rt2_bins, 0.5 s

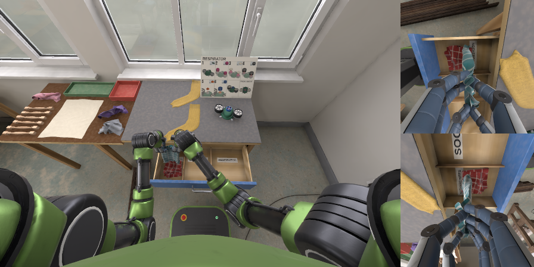R 479 147 856, 0 34 -94, -100 -7 -3, 0, tips 0 -8 144, 12 3 146, -12 3 147. L 480 217 847, 2 -7 -100, 99 -14 3, 0, tips 0 9 146, 12 -3 146, -12 -3 147. Base. Head 0 57. Camera 102 1 1601, 54 0 -84, 0 -100 0

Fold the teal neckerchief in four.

0 112 130 128 129 130 128 255 128 128 128 128 128 128 128 128 128 113 130 129 130 130 128 255 128 128 128 128 128 128 128 128 128 128 128 128 128 128
